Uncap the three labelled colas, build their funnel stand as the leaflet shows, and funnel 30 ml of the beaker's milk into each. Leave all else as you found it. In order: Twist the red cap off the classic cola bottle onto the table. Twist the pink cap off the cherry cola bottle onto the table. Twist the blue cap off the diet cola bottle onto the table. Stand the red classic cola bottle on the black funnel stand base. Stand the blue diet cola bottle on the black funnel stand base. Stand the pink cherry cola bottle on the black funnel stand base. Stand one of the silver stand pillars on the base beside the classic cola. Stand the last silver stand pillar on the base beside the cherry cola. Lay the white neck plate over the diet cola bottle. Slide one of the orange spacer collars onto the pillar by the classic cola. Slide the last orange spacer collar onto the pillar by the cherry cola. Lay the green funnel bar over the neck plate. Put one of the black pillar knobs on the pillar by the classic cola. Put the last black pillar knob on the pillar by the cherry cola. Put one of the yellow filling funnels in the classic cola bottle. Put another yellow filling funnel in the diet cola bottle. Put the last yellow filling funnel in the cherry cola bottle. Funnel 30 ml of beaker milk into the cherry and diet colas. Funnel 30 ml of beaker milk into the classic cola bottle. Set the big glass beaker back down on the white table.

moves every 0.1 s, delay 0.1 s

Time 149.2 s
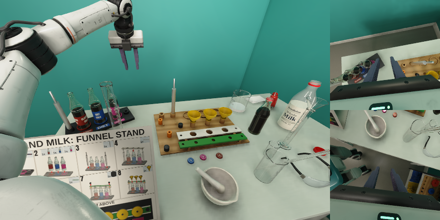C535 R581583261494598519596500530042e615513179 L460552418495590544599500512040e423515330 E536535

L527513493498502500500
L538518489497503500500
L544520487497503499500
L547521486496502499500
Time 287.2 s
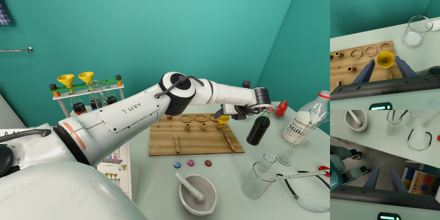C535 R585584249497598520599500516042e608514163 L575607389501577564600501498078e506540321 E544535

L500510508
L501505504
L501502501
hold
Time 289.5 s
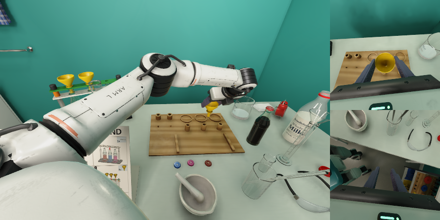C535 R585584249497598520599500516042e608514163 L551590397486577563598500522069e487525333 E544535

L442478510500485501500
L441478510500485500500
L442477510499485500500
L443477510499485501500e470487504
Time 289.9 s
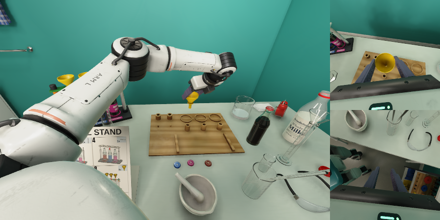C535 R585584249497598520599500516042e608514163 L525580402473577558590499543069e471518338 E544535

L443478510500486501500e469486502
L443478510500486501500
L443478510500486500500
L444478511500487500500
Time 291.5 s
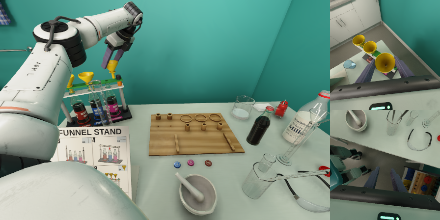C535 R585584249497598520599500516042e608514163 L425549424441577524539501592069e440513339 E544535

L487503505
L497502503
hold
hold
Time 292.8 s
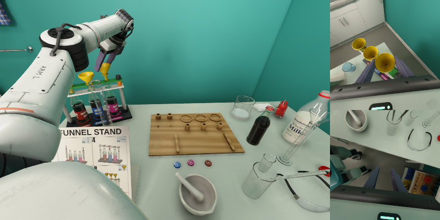C535 R585584249497598520599500516042e608514163 L419555426440576523536500593069e438516340 E544535

L500504500
hold
hold
hold
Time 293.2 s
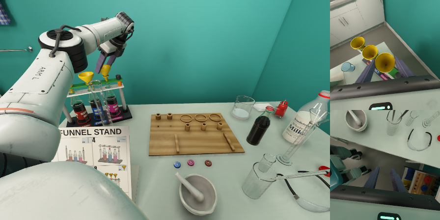C535 R585584249497598520599500516042e608514163 L419556426440576523536500593069e437517340 E544535

L500505500
L500509500
L500512500
L500513500
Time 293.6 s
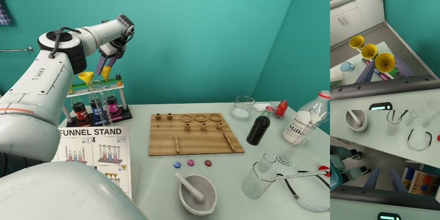C535 R585584249497598520599500516042e608514163 L419558426439576524536500593069e436518340 E544535

L500516500
L498517502498500499508
hold
L496513501
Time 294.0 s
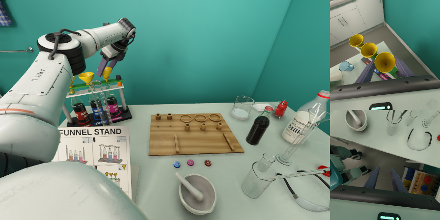C535 R585585249497598520599500516042e608514164 L419560427439576524536499593070e436518341 E544535

hold
hold
hold
hold
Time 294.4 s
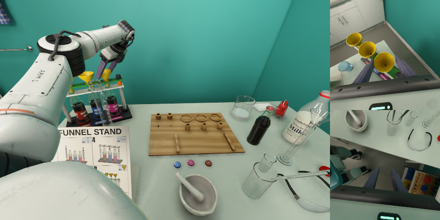C535 R585584249497598520599500516042e608514163 L418563426440576523536501593078e435519340 E544535

hold
hold
hold
hold
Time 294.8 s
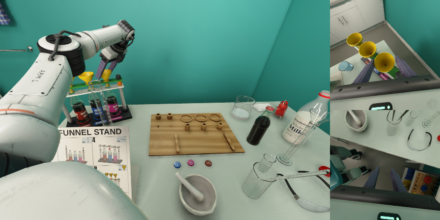C535 R585584249497598520599500516042e608514163 L419563426440577523536501593078e435519340 E544535

L503496499
L507492498
L512486496
L516479494
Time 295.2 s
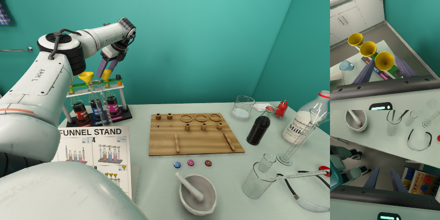C535 R585584249497598520599500516042e608514163 L422559425440577523536500593078e436517340 E544535

L518474493500501498500
L518473494499502497500
L513476496499503497500
L509482498499504497500
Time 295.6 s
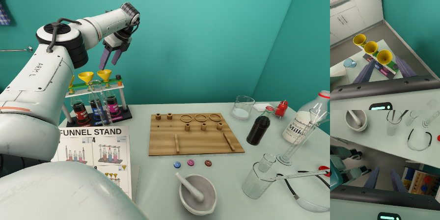C535 R585584249497598520599500516042e608514163 L429548422443579524539500592078e439512339 E544535

L504491499
hold
hold
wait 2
L499500500500500499500 B496500496
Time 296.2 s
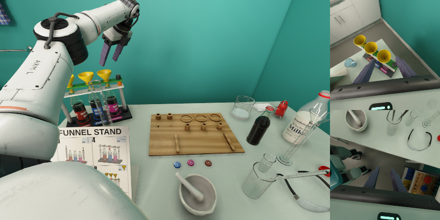C535 R585584249497598520599500516042e608514163 L430546422445580525541500591078e440511338 E544535

B486500484
L499499499500500500500 B472501468
R499499497 L501497498 B458502453
L501498498 B448502443
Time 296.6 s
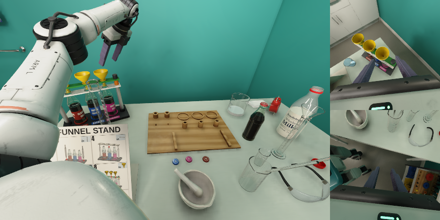C536 R585584249496598520599500516042e604514158 L430546422445580524541500591078e441511337 E544535

L501499499 B443503437
R500500499 B443504435
B446504438
B453502447
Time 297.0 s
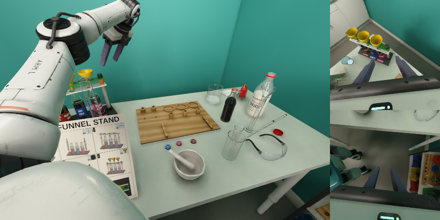C535 R585584248497598520599500516042e605514158 L431545422445580525541500591078e441511338 E544535

R500500501 L499501501 B464501459
B478501474
R500501503 L500502502 B494501489
L499503502 B510500490
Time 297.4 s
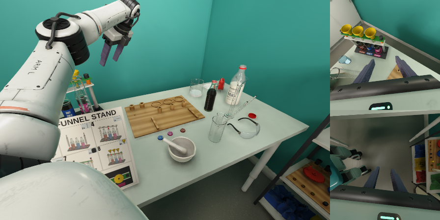C535 R585584249497598521599500516042e608514163 L430545422445580525541500591078e441511339 E544535

L500502502 B525499476
L504500502 B537498458
R503501500 L506499501 B548498445
L504500501 B554497437
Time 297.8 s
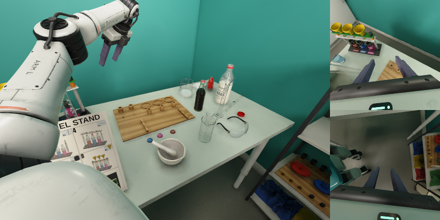C535 R585584249497598520599500516042e609514162 L430545422446580525541500591078e445511342 E544535

R501500500 B556497435
B554497438
B548497445
B537498457
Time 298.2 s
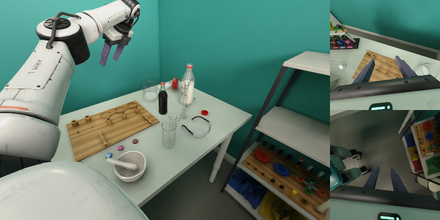C536 R585584248497598520599500516042e608514162 L430546422445580524541500591078e445511341 E544535

B523499472
R498499499 L496499498 B510499489
R497499500 L494499498 B507500507
B516501523
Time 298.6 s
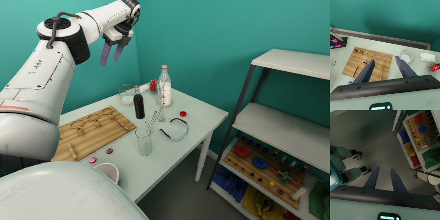C535 R585584248496598520599500516042e608514164 L430545422445580524541500591078e439511338 E544535

L499502502 B530501537
L502503503 B543502549
R502501502 L501501501 B552503559
R500500502 B558503566
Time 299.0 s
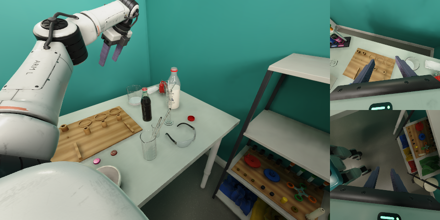C535 R585584249497598520599500516042e611514169 L429545422445580525541500591078e438511339 E544535

B560503570
L500501500 B560504570
B557504567
B551503560
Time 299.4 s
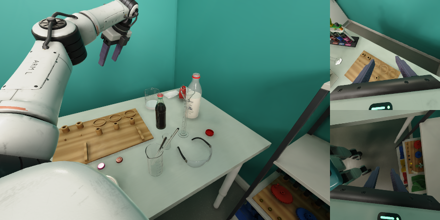C535 R585584249496598520599500516042e611514169 L429545422446580525541500591078e437511339 E544535

L499500500 B543502550
L500499499 B532501538
R499499498 L501499499 B520501525
B508501510
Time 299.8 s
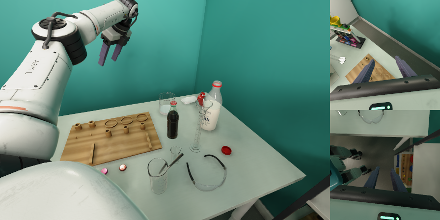C536 R585584249496598520599500516042e608513164 L429546422446580524541500591078e438511338 E544535

R499499498 L500498499
hold
hold
L501501501
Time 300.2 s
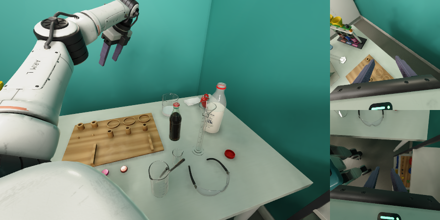C535 R585584249497598520599500516042e608514163 L430545422446580525541500591078e440511338 E544535

hold
hold
hold
E509499
E532496
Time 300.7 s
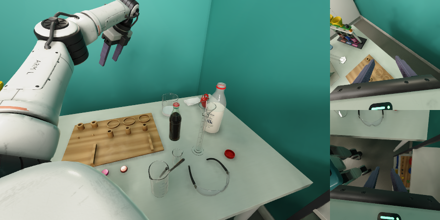C535 R585584249497598520599500516042e608514163 L430545422446580525541500591078e440511338 E544535

E561492
E582490
E582490
E560492
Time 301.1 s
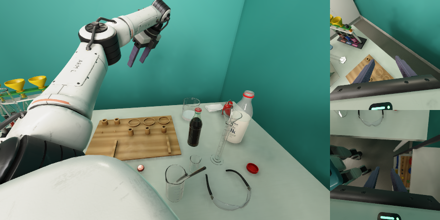C534 R587585225502598520600500490042e588514136 L482546433454580538563500578078e470512349 E559533

hold
hold
hold
hold
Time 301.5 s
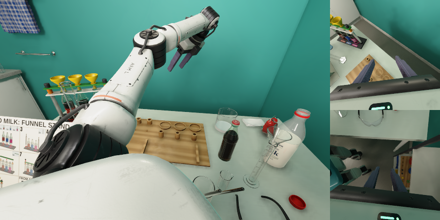C532 R586586211505598520597500475042e572515123 L515547432460580545574500567078e490512351 E568532

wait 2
L503501499500501500500
L508502498500503500540
L519508495501509501540
L530515491502516502540
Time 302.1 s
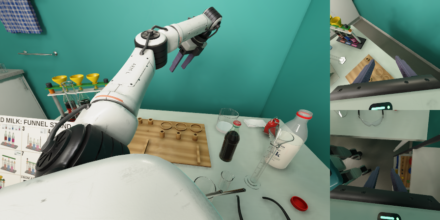C532 R586586211505598520597500475042e572515123 L518548431462580546577500564078e489513352 E568532

L536521488503520502540
L537524486503522501529
L535526486503523501500
L532526486503523501500
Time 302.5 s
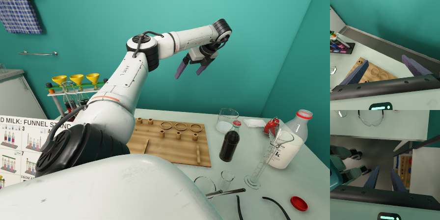C532 R586586211505598520597500475042e572515123 L533557426476576560593500537126e480517355 E568532

L530526486503523501500
L529527487503524500500
L527527488504524500500
L525526488504523500500
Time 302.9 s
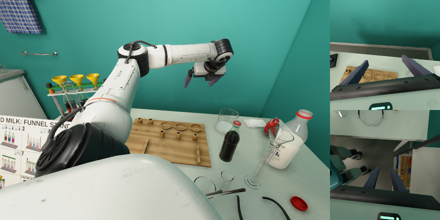C532 R586586211505598520597500475042e572515123 L546569420499572569600500501126e473523357 E568532

L524526488504523499500
L523527489504523499500
L522526490504523498500
L521526490504523498500
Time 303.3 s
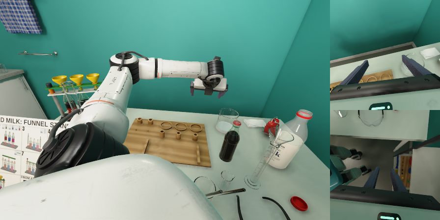C532 R586586211505598520597500475042e572515123 L557581414525567570594500466126e465530358 E568532

L520526490504523497500
L520526491504523497500
L519527492504523496500
L518527493504524496500
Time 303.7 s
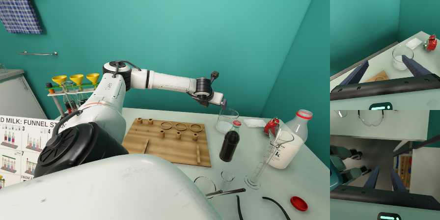C532 R586586211505598520597500475042e572515123 L566592410551561561577500436126e459535358 E568532

L517527494504524496500
L517526495503523495500
L516526496502522495500
L515524497502520495500
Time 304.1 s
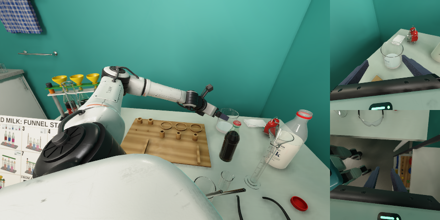C532 R586586211505598520597500475042e572515123 L574604407573555541549500413126e460538358 E568532

L512517499502514496500
L509510499501508498500
hold
L501500500
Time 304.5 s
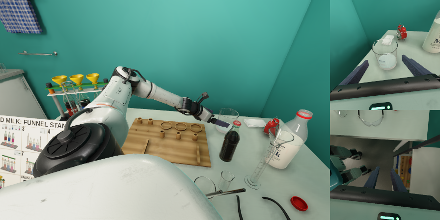C532 R586586211505598520597500475042e572515123 L578611407582550528532500405126e466538358 E568532

hold
L500500500500500500500
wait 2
L504502502
L509505503
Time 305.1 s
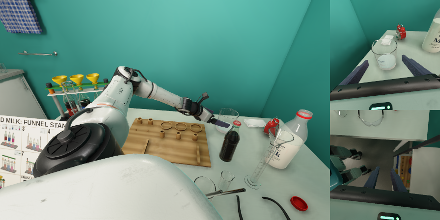C532 R586586211505598520597500475042e572515123 L578611407582550528532500405126e467538359 E568532

L516510504
L521514504
L524515506500500499500
L524514508
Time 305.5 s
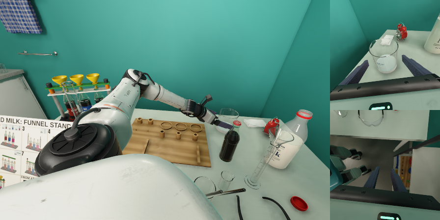C532 R586586211505598520597500475042e572515123 L586616409582550528532500405126e478543358 E568532

L521513508500500500500
L517510506
L511506504
L506503503
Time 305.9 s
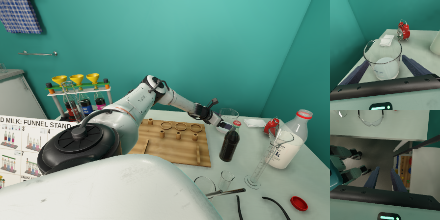C532 R586586211505598520597500475042e572515123 L595621411582550527531500405126e489546356 E568532

L502502501
hold
hold
L500499501500500500466
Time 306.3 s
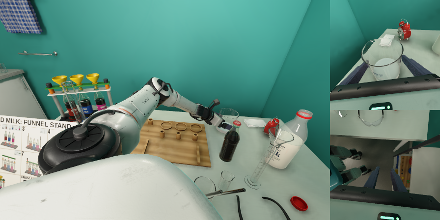C532 R586586211505598520597500475042e572515123 L596622412582550528532500405126e490547356 E568532

hold
hold
hold
hold
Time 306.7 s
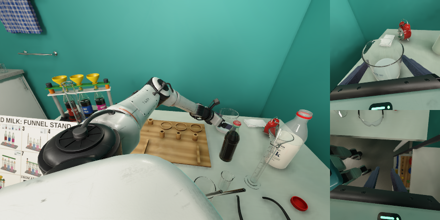C532 R586586211505598520597500475042e572515123 L596622412582550528532500405109e490547356 E568532

hold
hold
hold
L500496500
